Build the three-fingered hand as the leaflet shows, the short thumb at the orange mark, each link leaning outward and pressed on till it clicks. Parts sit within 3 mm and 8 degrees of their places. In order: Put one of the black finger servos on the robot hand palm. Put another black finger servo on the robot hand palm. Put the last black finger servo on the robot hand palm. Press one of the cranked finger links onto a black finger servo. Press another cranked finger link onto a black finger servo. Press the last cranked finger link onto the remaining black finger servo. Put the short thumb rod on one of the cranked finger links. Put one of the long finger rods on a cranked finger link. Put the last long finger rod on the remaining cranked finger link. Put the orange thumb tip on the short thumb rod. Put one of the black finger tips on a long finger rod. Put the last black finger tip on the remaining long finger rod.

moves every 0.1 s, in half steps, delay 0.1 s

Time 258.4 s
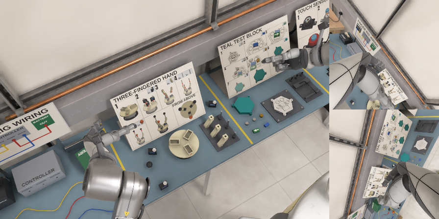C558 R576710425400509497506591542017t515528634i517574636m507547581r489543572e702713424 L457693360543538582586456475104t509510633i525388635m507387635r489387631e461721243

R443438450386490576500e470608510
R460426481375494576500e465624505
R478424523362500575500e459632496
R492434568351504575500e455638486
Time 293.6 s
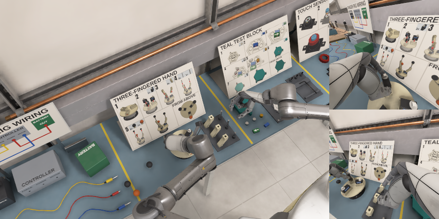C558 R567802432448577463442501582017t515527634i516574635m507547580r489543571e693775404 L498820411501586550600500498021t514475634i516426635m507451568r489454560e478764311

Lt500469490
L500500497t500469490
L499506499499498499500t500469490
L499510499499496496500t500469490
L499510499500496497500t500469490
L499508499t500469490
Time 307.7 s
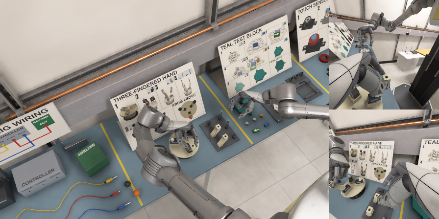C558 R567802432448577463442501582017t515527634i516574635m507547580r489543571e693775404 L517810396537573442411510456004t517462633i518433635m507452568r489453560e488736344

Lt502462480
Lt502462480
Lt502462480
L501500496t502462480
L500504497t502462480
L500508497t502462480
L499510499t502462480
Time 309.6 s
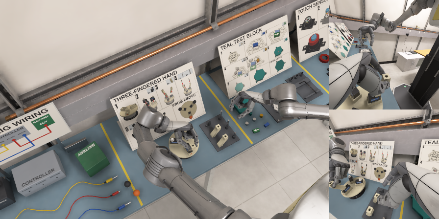C558 R567802432448577463442500582017t515527634i516574635m507547580r489543571e693775404 L517811396538572442411511456003t517460632i517431635m507452568r489453560e489738345

Lt500498499i500503499
L500502497t500501500i499499500
L500500497i499499500
R497500497503500497500 L500496500i499500500
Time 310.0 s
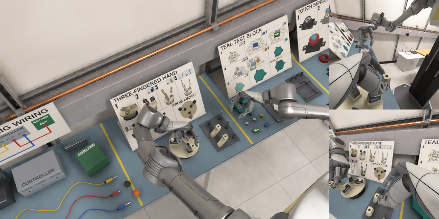C558 R567802432448577463442501582017t515527634i516574635m507547580r489543571e693775404 L516811396538572442411511456006t517463633i517429635m507452568r489453560e489738344

R493502493506500491500 L499490504t500500499i500500499
R486506492510502487500 L493480513t500503499i500496499
R477510489514502480500 L485470527t499509501i500495500m500501505r500502505
R472512486517502474500 L478464531501496501500t498509501i499495500m500502508r500503507
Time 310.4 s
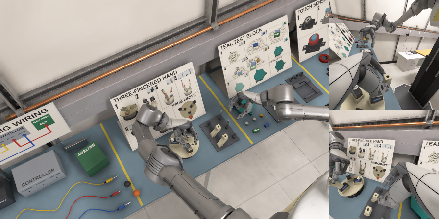C558 R565804431453581467443500582017t515527634i516574635m507547580r489543571e690776405 L515809399538572442411511456009t516465632i517427635m507452568r489453560e490738345

R467512485521502470500 L469464523501484501500t499506502i499498501m500502508r500503507
R463512483524502467500 L459470505500472503500i499501500m500500507r500501506
R459512482525504466500 L450480485500466503500i500503500
R460512481524504464500 L446486472500462503500i500503500m500500502r500500503
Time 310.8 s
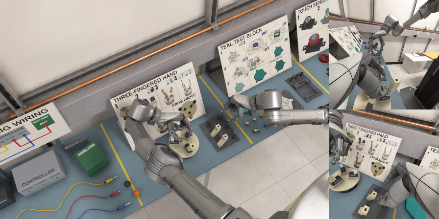C558 R559807430471594480444500583017t515527634i516574635m507547580r489543571e677779409 L509803404544573447417510445017t515472634i516424635m507454578r489456569e490738345

R462514482522502466500 L446492467500460503500m500500502
R463514483522502466500 L449494467500460503500
R464516485522502466500 L452496467500460503500
R463516486522504466500 L453496465500460503500
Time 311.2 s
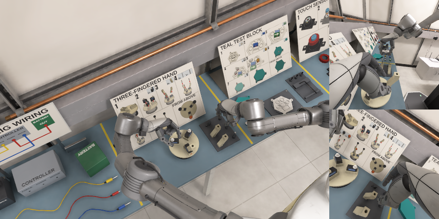C558 R551811427497600498447500585017t515527634i516574635m507547580r489543571e653780414 L497802399556574462438508422016t515472634i517426636m507454580r489456571e471727327

R462518485521504464500e395488510 L453498462500460503500
R463520483521502464500 L453498460499462501500
R466520486521502464500 L453498462499462501500
R467524488521502464500 L454498464499462501500
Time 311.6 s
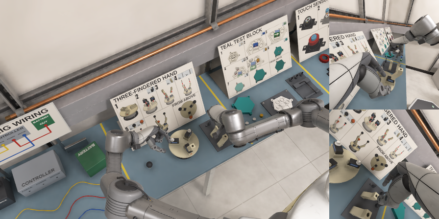C558 R544815425522597512449501586017t515527634i516574635m507547580r489543571e633778414 L487801392563575478461506408016t515472634i517426636m507454580r489456571e462722310

R470526490522504466500 L457500464499460501500e477484427
R474528492521502467500 L457500464499462501500
R483528495518502470500 L457500464497462503500
R493526499514502474500 L457500464497462503500
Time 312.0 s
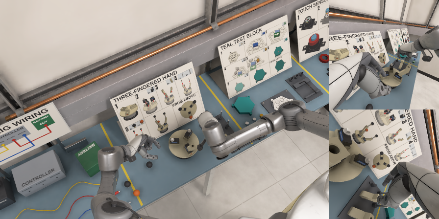C558 R540820424542588524450500587017t515527634i516574635m507547580r489543571e620777411 L478802386566575493484504401016t515472634i517426636m507454580r489456571e458719298

R501520501511502480500 L459500462497460503500
R509516503508500486500 L459500465499462501500
R513514504504500493500 L461500465499464501500
R514512505503500497500 L463498469499466501500
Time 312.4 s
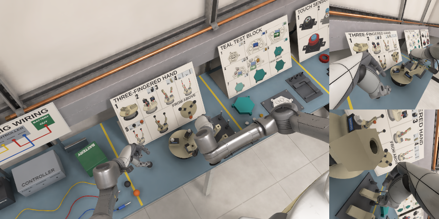C558 R540824425554579529451501587017t515527634i516574635m507547580r489543571e612776408 L469802380564576509511502401016t515472634i517426636m507454580r489456571e455717282

L467498474499468501500
L474498478497474500500
R503498500 L479498482497480500500
L486498489499486501500
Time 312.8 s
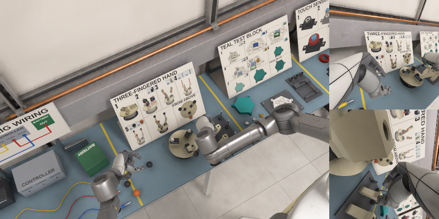C558 R541825425554578530451500587017t515527634i516574635m507547580r489543571e613777408 L462802375561576521532501405016t515472634i517426636m507454580r489456571e455717271

L496498493
hold
L503496500
L503498500
hold
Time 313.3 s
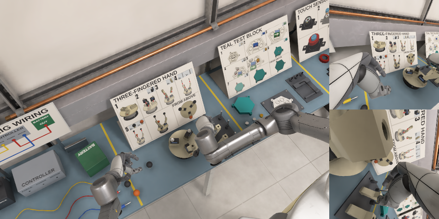C558 R541825425554579530451500587017t515527634i516574635m507547580r489543571e613777408 L460802374560577523536500407016t515472634i517426636m507454580r489456571e456716268

hold
L507498501
hold
hold
hold
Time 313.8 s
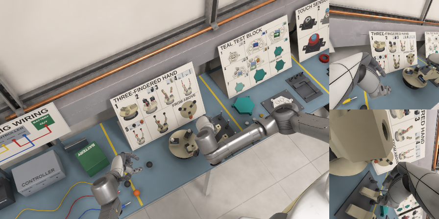C558 R541825425554579530451500587017t515527634i516574635m507547580r489543571e613777408 L460802374560577523536501407016t515472634i517426636m507454580r489456571e456717268

R510506504
R518514510
R528522514e521502510
R531524517e524502510
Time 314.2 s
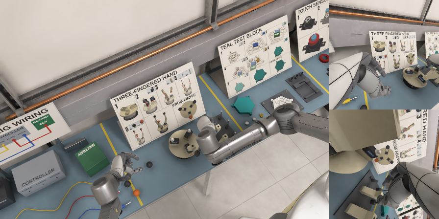C558 R543827427554579530451500587017t515527634i516574635m507547580r489543571e614777408 L460802374560577523536501407016t515472634i517426636m507454580r489456571e456717268

R530522515e521504507
R523520511e517504503
R517514505
R511508503
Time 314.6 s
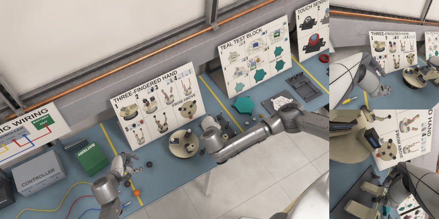C558 R549832430554579530451500587017t515527634i516574635m507547580r489543571e620778410 L460802374560577523536501407016t515472634i517426636m507454580r489456571e456717268

R507504501
hold
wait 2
Rt500503500i500498500
Rt501505500i500497500
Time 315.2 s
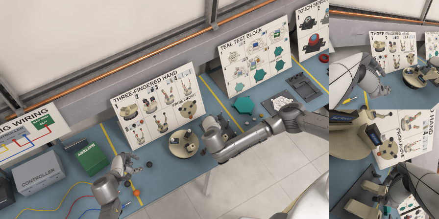C558 R549833430554579530451500587017t515527634i516574635m507547580r489543571e621779410 L460802374560577523536500407016t515472634i517426636m507454580r489456571e456717268

Ri500496500
Rt501504500i500496500
Rt500503500i500496500
Rt500503500i500496500
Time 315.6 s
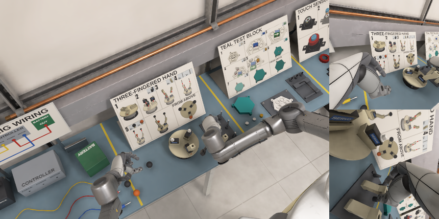C558 R549833430554579530451500587010t516532634i516571635m507547580r489543571e621779410 L460802374560577523536501407016t515472634i517426636m507454580r489456571e456717268

Rt500503500i500496500
Rt500501500i500496500
Rt501516495i502485495m500500498r500500499
Rt504532486i506470486m500500496r500500497
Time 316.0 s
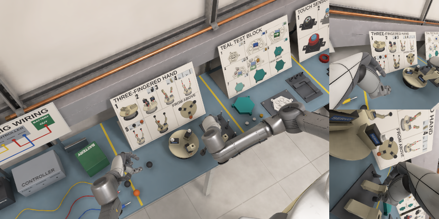C558 R549833430554579530451500587007t516534634i516568636m507547580r489543571e621779410 L460802374560577523536501407016t515472634i517426636m507454580r489456571e456717268

Rt506544476i509459476
Rt506543477i509461477m500500496r500500497
R501494499t506543477i509459476m500500497r500500497
R501488499t506542477m500500497r500500497
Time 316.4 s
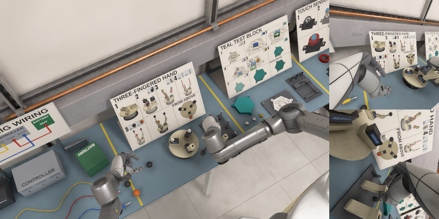C558 R549833430554579530451500587003t516537633i517566635m507547576r489543568e621779410 L460802374560577523536501407016t515472634i517426636m507454580r489456571e456717268

R501476499t505542477m500500497r500500497
R503464500500496503500t505541477m500500497r500501497
R500460497500486500500t505541478i509458475m500500497r500501497
R494464494500476500500t505541478m500500497r500501497
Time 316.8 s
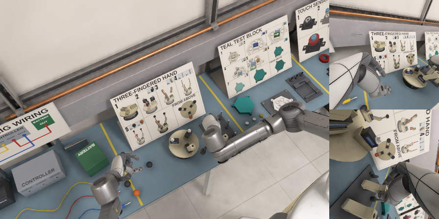C558 R549829430553579530451500587003t517538633i517567635m507547572r489544564e621778411 L460803374560577523536500407016t515472634i517426636m507454580r489456571e456717268

R489470492500468500500t505541478i509457475m500500497
R484472490500462500500t505541478m500501498r500501498e512470531
R480474489500460500500t505541478m500501498
R477476489500460500500t505541478r500502499
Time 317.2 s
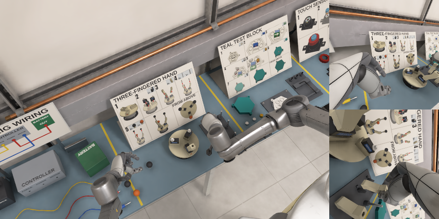C558 R545822428544579543430500572003t517538633i517567635m507548569r489545561e625772418 L460802374560577523536501407016t515472634i517426636m507454580r489456571e456717268

R476476488500458500500t505541478
R477478489500458500500t505541478
R476478488499460501500t505541478
R476480488499460501500t505540478e510466527
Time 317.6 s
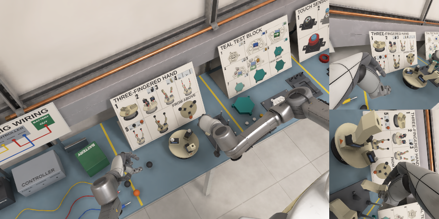C558 R539818427530578554413500549003t517538633i517567635m507548568r489547560e627766422 L460802374560577523536501407016t515472634i517426636m507454580r489456571e456717268

R474480489499460501500t505540478
R476480490500460500500t505540478
R476480490500460500500t505540478
R474482489499458501500t505540479
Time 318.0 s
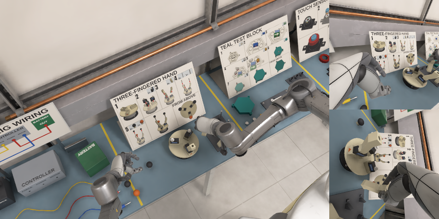C558 R533814424514578561402500522003t517538633i517567635m507548568r489547560e629760427 L460803374560577523536500407016t515472634i517426636m507454580r489456571e456717268

R476482490499458501500t505540479
R476482490499458501500t505540479e510460521
R474482492499460501500t505540479e506458520
R473484490499460501500t505540479e504462518
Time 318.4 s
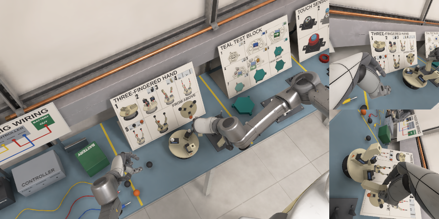C558 R527811423498578563400500497003t517538633i517567635m507548568r489547560e631754430 L460802374560577523536500407016t515472634i517426636m507454580r489456571e456717268

R473484490499460501500t505540479e503464517
R474484492499458501500t505540479
R473484493499458501500t505540479
R473484493499458501500t505540479
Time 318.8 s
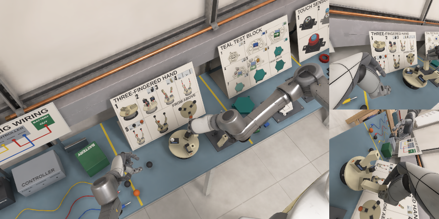C558 R520808420480578560405500468003t517538633i517567635m507548568r489547560e632747434 L460802374560577523536500407016t515472634i517426636m507454580r489456571e456717268

R472484492499460501500t505540479
R472484492499460501500t505540479
R472484495500460500500t505540479
R473486493500458500500t505540479
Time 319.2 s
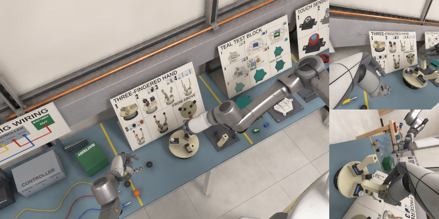C558 R513805418464578552418500443003t517538633i517567635m507548568r489547560e630739436 L460802374560577523536501407016t515472634i517426636m507454580r489456571e456717268

R472486495497458500500t505540479
R470488493497458500500t505540479
R469486495500460500500t505540479
R470488493500460500500t505540479
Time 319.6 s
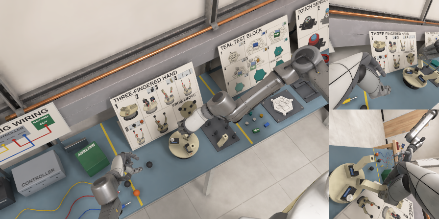C558 R507803416450578539438500421003t517538633i517567635m507548568r489547560e623726438 L460802374560577523536500407016t515472634i517426636m507454580r489456571e456717268

R469488495500460500500t505540479
R467490493500460500500t505540479
R467492493500460500500t505540479
R470496493499460499500t505540479i509457474
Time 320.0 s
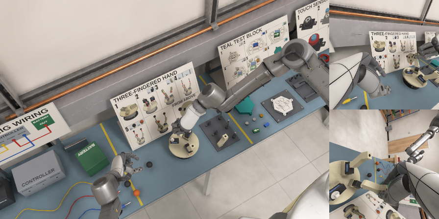C558 R499801414441577524463500407003t517538633i517567635m507548568r489547560e610713434 L460802374560577523536500407016t515472634i517426636m507454580r489456571e456717268

R474500495499464499500t505540479
R477504495500470500500t505540479
R486510495500476500500t505540479
R494514497500480500500t505540479
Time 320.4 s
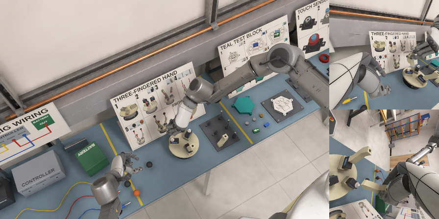C558 R493801413437577507488500401003t517538633i517567635m507548568r489547560e596710428 L460803374560577523536500407016t515472634i517426636m507454580r489456571e456717268

R499516499500488500500t505540479
R501516499t504540479
R504510499t504540479
R504504499t504540479
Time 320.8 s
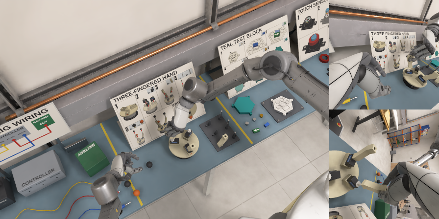C558 R491805412437578501498500400003t517538633i517567635m507548568r489547560e592714425 L460802374560577523536500407016t515472634i517426636m507454580r489456571e456716268

Rt504540479
Rt504540479
Rt504540479
Rt504540479
Rt504540479
R506496500t504540479
Rt504540479
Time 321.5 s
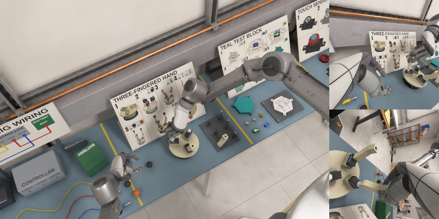C558 R491805412437578501497500400003t517538633i517567635m507548568r489547560e592715425 L460802374560577523536500407016t515472634i517426636m507454580r489456571e456717268

Rt504540479
Rt504540479
Rt504540479
R503498500500498500500t504540479
R501500501496496501500t504540479
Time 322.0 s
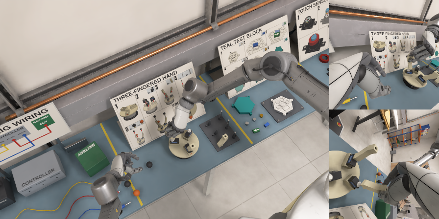C558 R491805412437578501497500400003t517538633i517567635m507548568r489547560e592715425 L460802374560577523536501407016t515472634i517426636m507454580r489456571e456717268

R499502504492492500500t504540479
R500506503493494501500t504540479
R501508499t504540479
R504510499t504540479
